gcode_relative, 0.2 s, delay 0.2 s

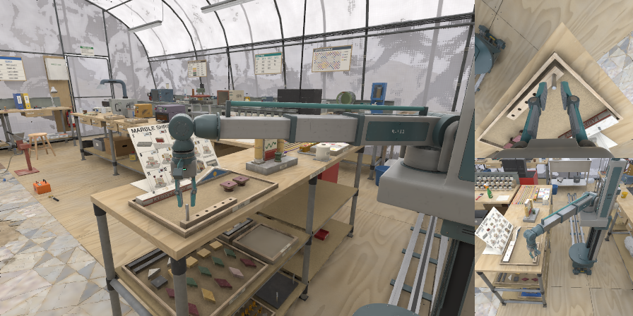R 574 651 959, 0 -1 -100, 70 72 0, 25. Base. Camera -16 1086 1294, 64 -72 -27, -75 -66 0

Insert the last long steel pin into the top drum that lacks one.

G91 G1 X0.0 Y0.0 Z-1.3
